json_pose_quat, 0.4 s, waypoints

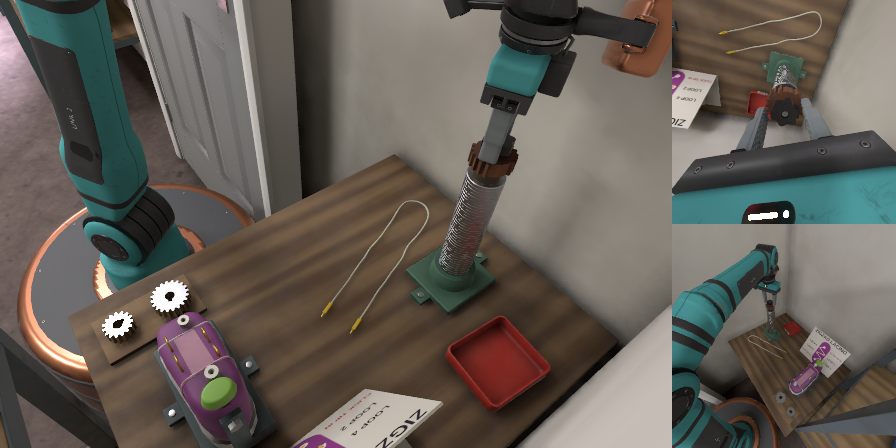R 628 303 1030, 1 0 -100, -30 95 0, 47. Camera 804 -137 1373, -46 46 -76, 69 72 2
{"arm": {"position": [0.628, 0.303, 1.030], "rotation": [0.002, -0.150, 0.989, -0.001], "gripper": 0.047}}

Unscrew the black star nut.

{"arm": {"position": [0.630, 0.304, 1.029], "rotation": [0.001, 0.094, 0.996, -0.002]}}
